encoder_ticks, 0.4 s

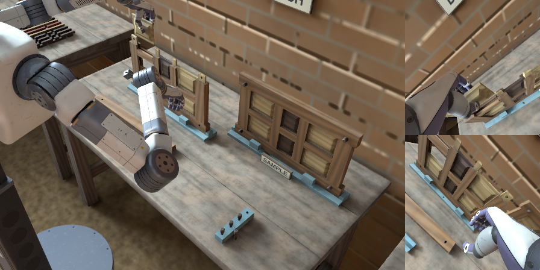R joints 11 52 -20 130 32 -81 42, 461 -271 190, 0 0 -100, 100 0 0, 42, tips 15 18 124, 21 75 125, 4 75 125, -13 76 122, -28 78 109. L joints 80 12 -66 74 50 -80 40, 677 -16 348, 0 1 -100, -96 27 1, 12, tips 15 -32 124, 21 -59 125, 3 -58 125, -13 -57 122, -27 -55 109. Torso joints 740. Base. Camera -447 -1008 1098, 63 41 -66, 55 -84 1
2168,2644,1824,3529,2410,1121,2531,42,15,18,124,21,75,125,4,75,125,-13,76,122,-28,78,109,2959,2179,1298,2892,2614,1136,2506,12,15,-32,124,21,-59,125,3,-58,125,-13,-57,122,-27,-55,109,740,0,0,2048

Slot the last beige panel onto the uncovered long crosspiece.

2167,2644,1825,3529,2410,1123,2531,42,15,18,124,21,76,125,4,75,125,-13,76,122,-28,78,109,2955,2174,1295,2878,2607,1148,2502,0,15,-52,117,20,-48,121,4,-54,123,-12,-53,121,-27,-55,109,740,0,0,2048
